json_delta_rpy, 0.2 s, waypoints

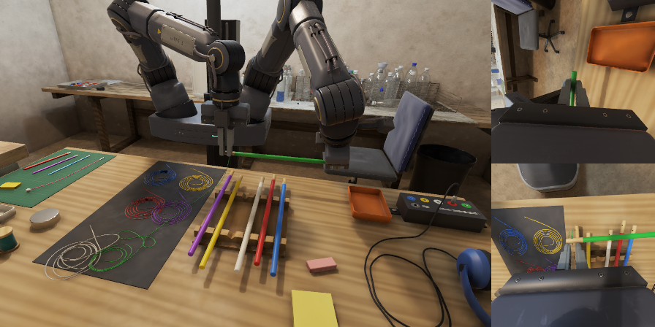R 454 165 96, 0 -1 -100, 1 100 -1, 8. L 444 443 88, -60 18 -78, 79 -1 -61, 9. Camera 1067 322 368, -89 -15 -44, -18 98 2

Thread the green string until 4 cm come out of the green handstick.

{"right": {"position": {"x": 0.0, "y": -1.5, "z": -4.9}, "rotation": {"roll": 0.1, "pitch": 0.0, "yaw": -0.1}, "grip": 0.08}, "left": {"position": {"x": -0.2, "y": -0.1, "z": -0.3}, "rotation": {"roll": 0.0, "pitch": -0.2, "yaw": -0.1}, "grip": 0.06}}
